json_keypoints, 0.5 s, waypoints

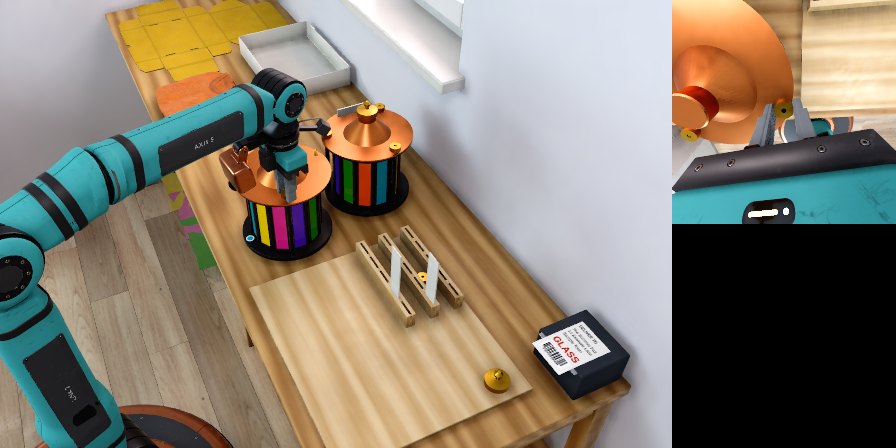R 562 128 197, 0 0 -100, 0 -100 0, 25. Camera 84 -806 1072, 39 62 -68, 83 -56 -3
{"arm": {"points": [562.2, 127.4, 317.4, 562.2, 150.5, 197.5, 562.4, 105.4, 197.4]}}

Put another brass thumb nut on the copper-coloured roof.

{"arm": {"points": [562.6, 127.9, 311.1, 562.5, 138.3, 191.1, 562.6, 118.3, 191.0]}}
